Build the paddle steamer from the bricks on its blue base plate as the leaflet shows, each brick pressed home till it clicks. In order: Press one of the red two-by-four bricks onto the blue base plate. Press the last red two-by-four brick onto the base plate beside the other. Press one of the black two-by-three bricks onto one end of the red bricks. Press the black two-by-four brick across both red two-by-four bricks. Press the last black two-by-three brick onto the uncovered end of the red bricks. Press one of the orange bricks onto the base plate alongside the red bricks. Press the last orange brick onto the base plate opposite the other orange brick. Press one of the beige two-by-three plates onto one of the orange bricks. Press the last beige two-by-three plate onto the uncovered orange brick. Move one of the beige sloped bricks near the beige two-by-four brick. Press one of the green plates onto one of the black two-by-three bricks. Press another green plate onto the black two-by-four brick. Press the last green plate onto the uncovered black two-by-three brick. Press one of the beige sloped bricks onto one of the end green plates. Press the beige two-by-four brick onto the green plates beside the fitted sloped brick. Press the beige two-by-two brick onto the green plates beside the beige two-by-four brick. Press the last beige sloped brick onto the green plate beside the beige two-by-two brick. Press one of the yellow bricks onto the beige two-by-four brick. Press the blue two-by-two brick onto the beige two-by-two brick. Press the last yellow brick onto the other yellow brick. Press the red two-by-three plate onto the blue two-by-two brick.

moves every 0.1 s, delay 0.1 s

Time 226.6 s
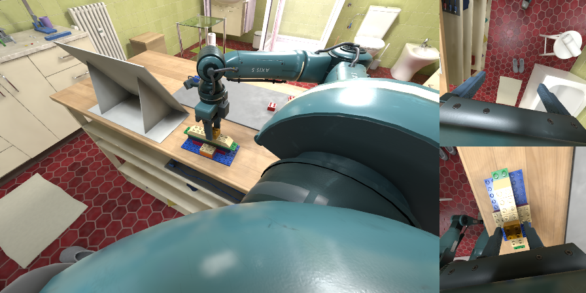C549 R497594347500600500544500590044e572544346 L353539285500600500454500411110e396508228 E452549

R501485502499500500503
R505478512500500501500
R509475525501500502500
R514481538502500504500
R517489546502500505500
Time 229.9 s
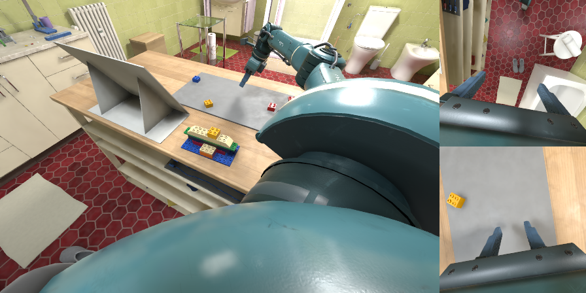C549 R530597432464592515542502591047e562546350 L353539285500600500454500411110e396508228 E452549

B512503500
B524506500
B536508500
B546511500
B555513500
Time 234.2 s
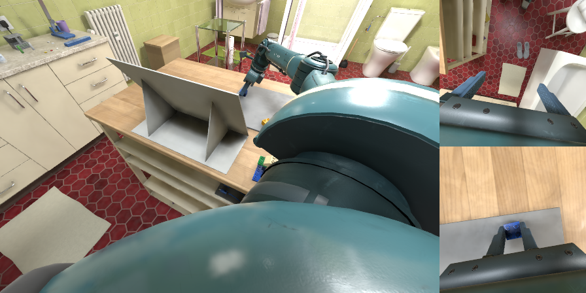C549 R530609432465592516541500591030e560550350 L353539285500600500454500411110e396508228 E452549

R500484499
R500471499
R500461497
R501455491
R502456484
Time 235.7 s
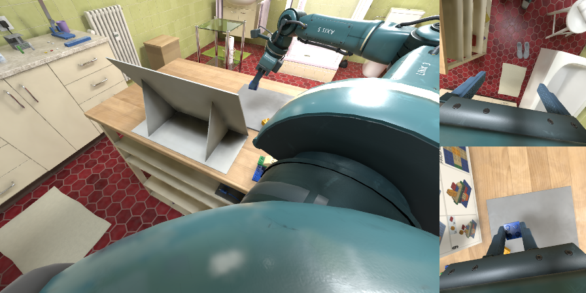C549 R534581399466593516541500591030e594529328 L353539285500600500454500411110e396508228 E452549

R500501499
hold
R500500500
hold
hold
B497499500
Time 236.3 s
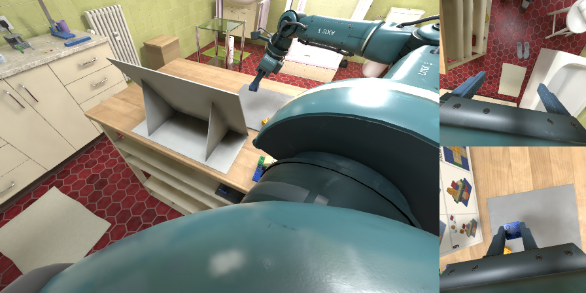C549 R534582398466593515541500591030e594529328 L353539285500600500454500411110e396508228 E452549

B488497500
B475494500
B463491501
B452489501
B444487501
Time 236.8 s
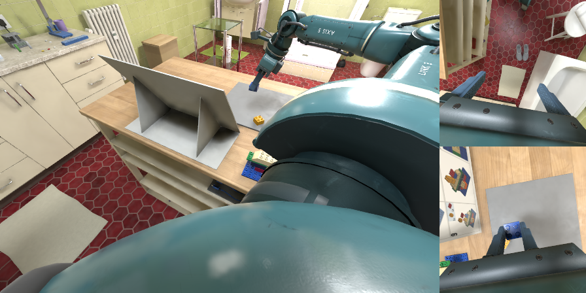C549 R534582398466593515541500591030e592529329 L353539285500600500454500411110e394508229 E452549

B439485500
B437485500
B437485501
B440486501
B446487501
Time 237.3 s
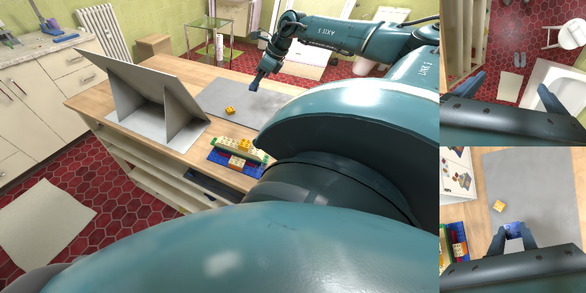C549 R534582398466593515541500591030e591529329 L353539285500600500454500411110e393508230 E452549

B456489500
B466492500
B479495500
B491498500
hold
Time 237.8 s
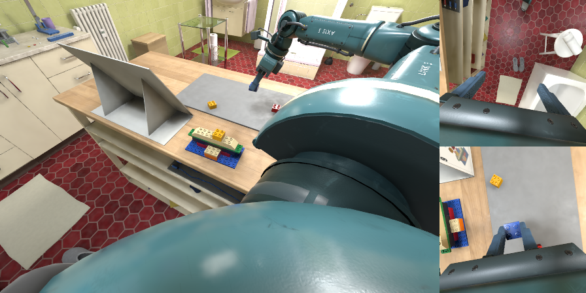C549 R534582398465593515541500591030e593529328 L353539285499600500454500411110e395508228 E452549

hold
hold
hold
hold
hold
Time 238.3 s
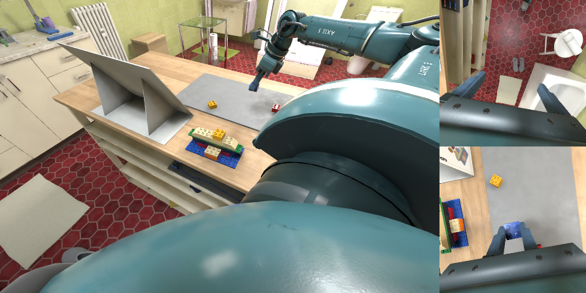C549 R534582398466593515541500591030e594529328 L353539285500600500454500411110e396508228 E452549

R497495497
R492489492
R481486482
R470488472500501500500
R464492466
R462496464500501501500
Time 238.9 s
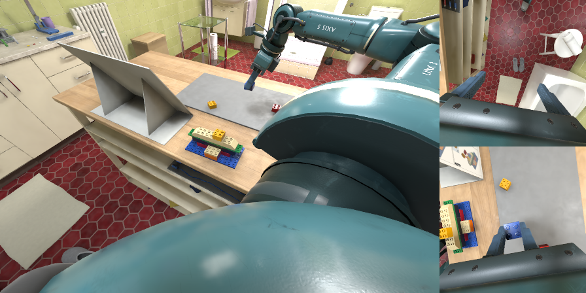C549 R527577391466593515541500591030e595528327 L353539285500600500454500411110e396508228 E452549

R461499463
R461500462
R461499462
R461500463500501501500
R462502463
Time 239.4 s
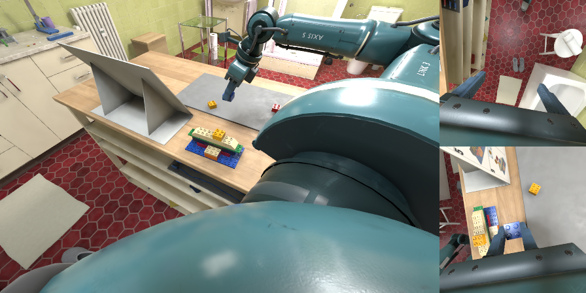C549 R507576372466593516542500591030e592530330 L353539285500600500454500411110e396508228 E452549

R462505463
R467512467
R472519473
R482520483499501500500
R492515491
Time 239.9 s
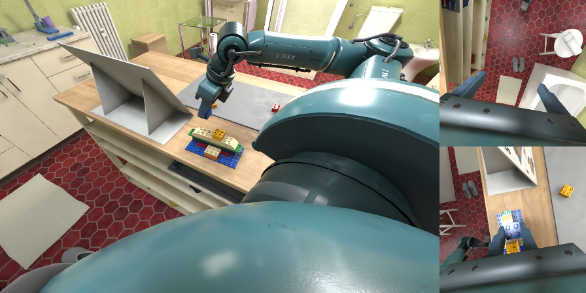C549 R489581355466592517544500590030e582539340 L353539285500600500454500411110e396508228 E452549

R498508497
hold
hold
R500500500
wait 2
R503506498501499500500
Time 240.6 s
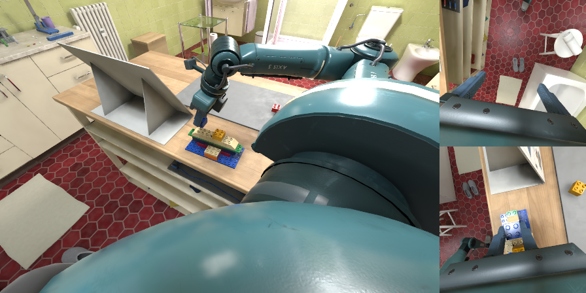C549 R487585353466593517544500590030e580541341 L353539285500600500454500411110e396508228 E452549

R507512497
R509515496
R508514497
R505510498
R503505500
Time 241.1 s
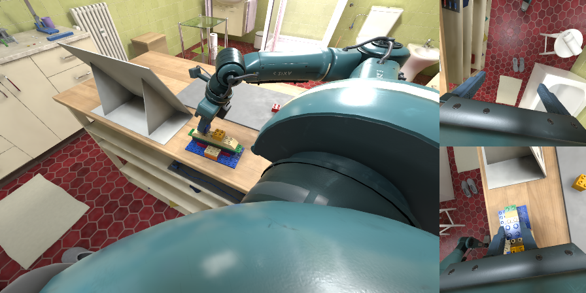C549 R489591351466592517544499590030e583539339 L353539285500600500454500411110e396508228 E452549

R501502500
R501502500
hold
R500501499
R500501498
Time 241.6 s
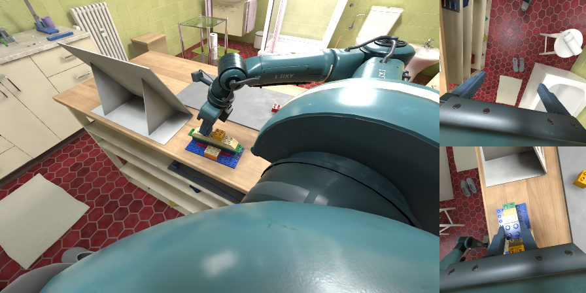C549 R490593351466592517544499590030e584538338 L353539285500600500454500411110e396508228 E452549

R500501498
R501502499
R502503499
R502505500
R502507500499500499500
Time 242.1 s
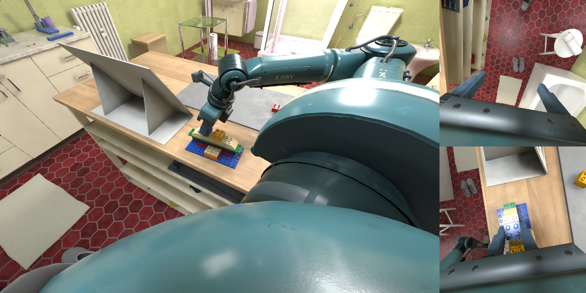C549 R490593351465592518544499590030e584538338 L353539285500600500454500411110e396508228 E452549

R502509500
R502510500499500498500
R502509500
hold
R502510500
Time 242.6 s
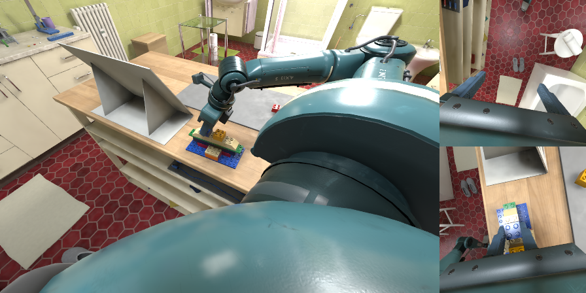C549 R490594351465592517543499590030e584538339 L353539285500600500454500411110e396508228 E452549

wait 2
R500506500
R499502500500500499500
R499501500
R498500501500500500514
hold
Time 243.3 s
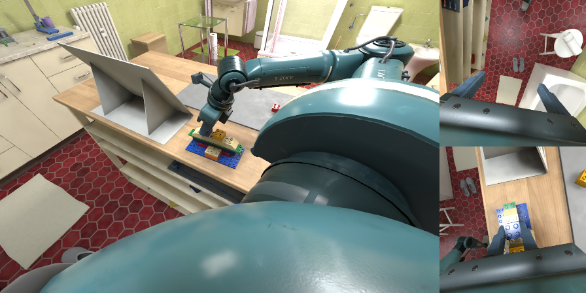C549 R490594351466592517543499590030e583538339 L353539285500600500454500411110e396508228 E452549

hold
hold
R500499500
R500493500499500499500
R501486502499501498503
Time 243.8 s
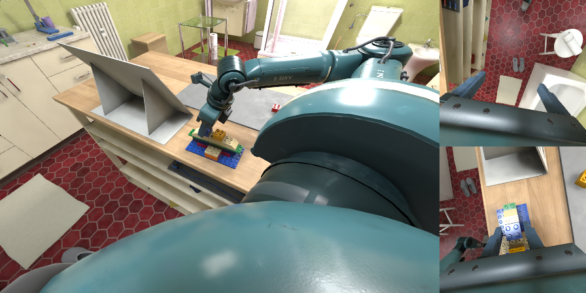C549 R490593351466592517544499590044e583539339 L353539285500600500454500411110e396508228 E452549

R502479512498504497500
R503477525498508496500
R506482538497512495500
R510491545496514494500
R513498548496514494500
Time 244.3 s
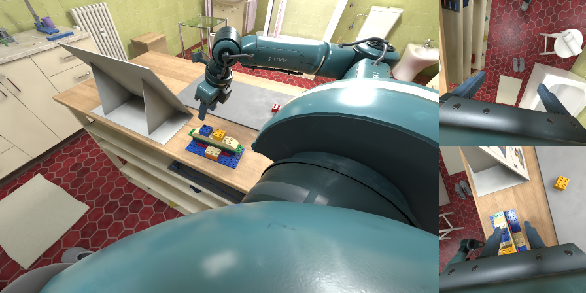C549 R492584362474595517555500583047e580540341 L353539285500600500454500411110e396508228 E452549

R515501547496514494500e487504508
R515502546496515494500
R513503545495515495500
R508508544495515495500
R502513545495515495500
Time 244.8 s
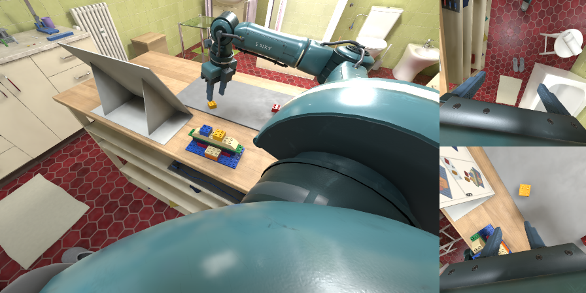C549 R499584387487598512575502566047e573543345 L353539285500600500454500411110e396508228 E452549

R494519541495515495500
R488526537494514495500
R486532529495513496500
R488533520496512497500
R493527511498509498500
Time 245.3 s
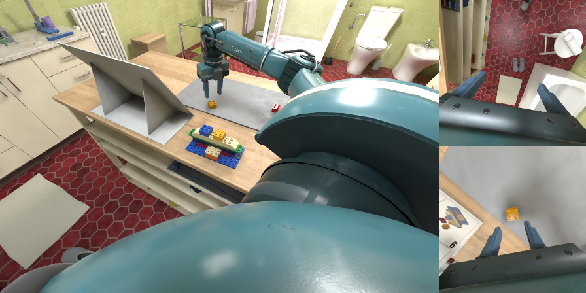C549 R495597405496600502589502545047e552550352 L353539285500600500454500411110e396508228 E452549

R497519504499505499500
R499510501
hold
hold
hold
